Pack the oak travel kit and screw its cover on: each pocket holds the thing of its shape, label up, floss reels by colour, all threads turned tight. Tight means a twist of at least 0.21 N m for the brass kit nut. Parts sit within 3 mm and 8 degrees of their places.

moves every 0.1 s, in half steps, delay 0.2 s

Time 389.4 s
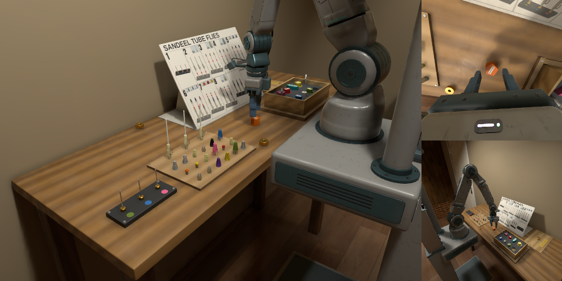C527 R533609513500600500536500593048e549471479

hold
hold
R498510501
R499520502
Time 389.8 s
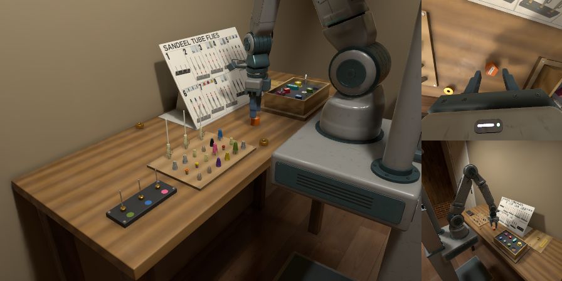C527 R533609513500600500536500593048e549471479

R499526502
R501524502
R500518500
R500512500
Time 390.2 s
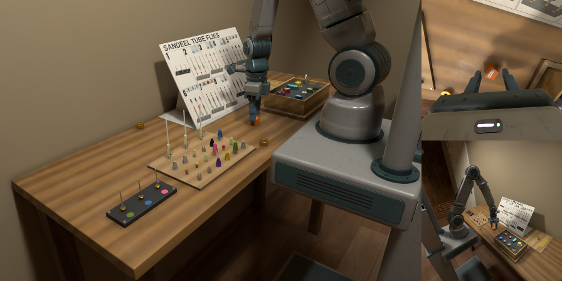C527 R533613513500600500535500593048e547473481

R500506500
hold
hold
R500500500500500500460
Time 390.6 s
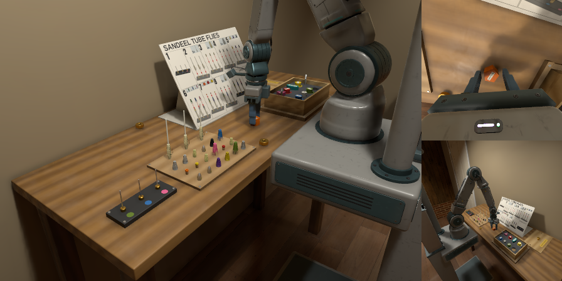C527 R533616513500600500536500593048e546475484

R500500500500500500460
R500500500500500500466
hold
hold
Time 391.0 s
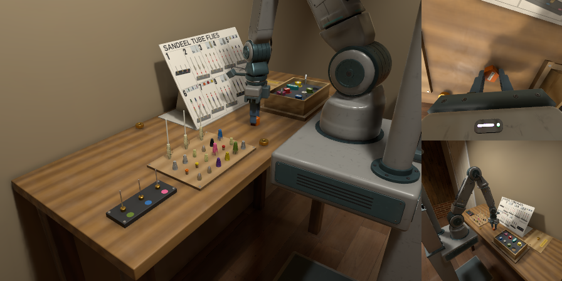C527 R532616513500600500536500593031e546475484

hold
R500484500
R500466500
R505442503
R513428509
R529418523
R547420537
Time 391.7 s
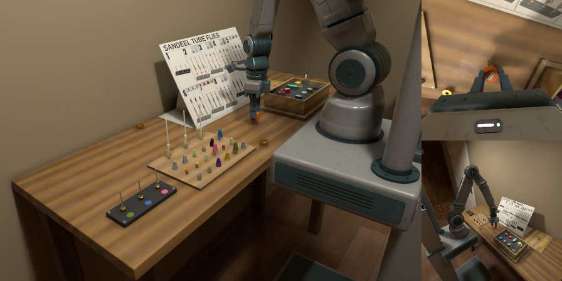C527 R533609513500600500536500593031e549471479

R564434551
R574448561
R581464563
R584472564
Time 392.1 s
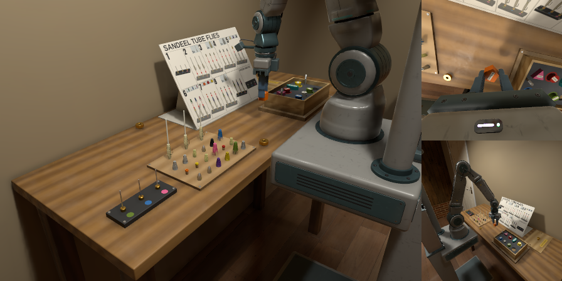C527 R541594520500600500535500594031e561465471

R584482566
R585490568
R587498568500498500500e506516546
R587502568
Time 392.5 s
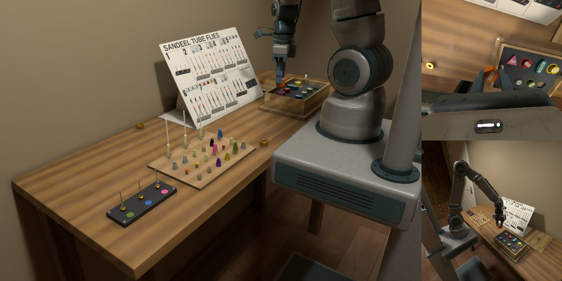C527 R560587535500600500536500593031e568465477

R587506568
R587510568
R584516566
R582520565
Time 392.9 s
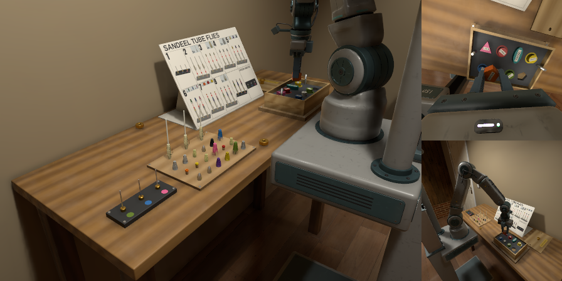C527 R577588549499600500535501594031e570469488

R574530559
R563538547
R539544529
R518544514
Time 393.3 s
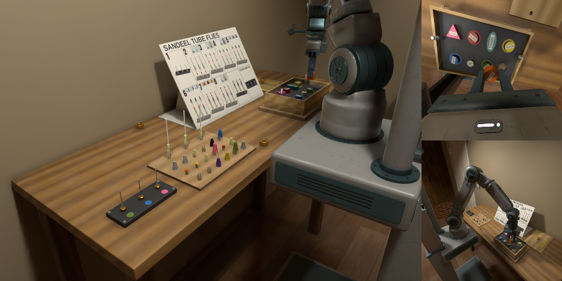C527 R591592560499600500535501594031e574474498

R503534503
R501522502
R500510500
hold
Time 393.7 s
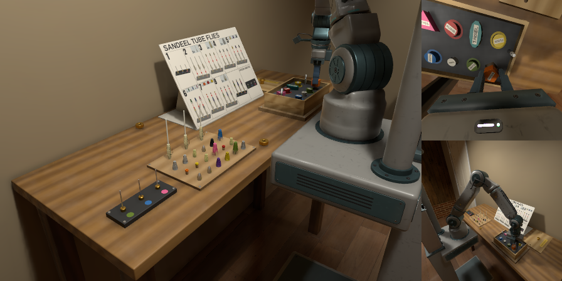C527 R597601565499600500535500594031e576480506

hold
hold
R498502501499498498500
R499504502
R499506502
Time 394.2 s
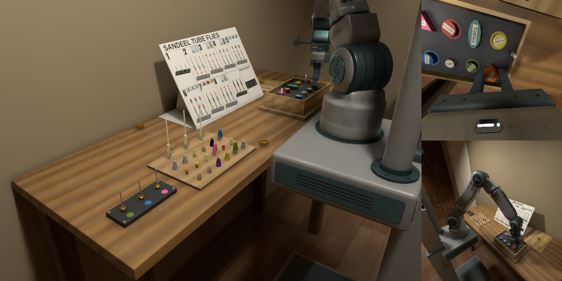C527 R597602565499600500535500594031e576480507

R500508500
R499512498
R499516498
R500514500
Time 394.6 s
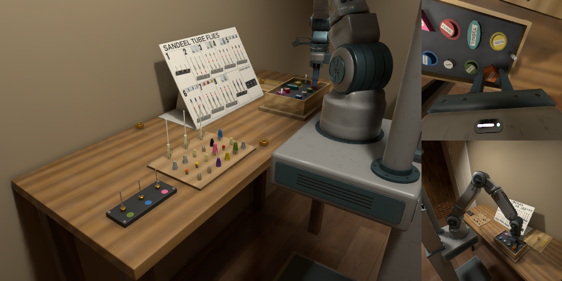C527 R596603565500600500534500594031e576481507

R500510500
hold
hold
hold
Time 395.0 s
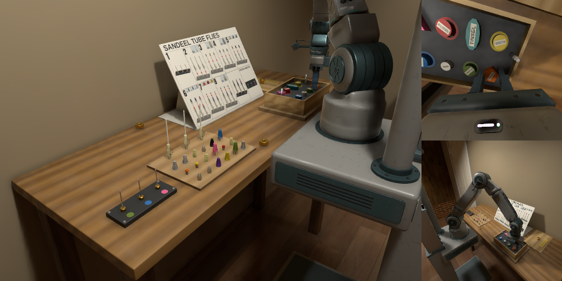C527 R596605565500600500534500594031e576482509

R500500500500500500510
R500500500500500500508
hold
hold
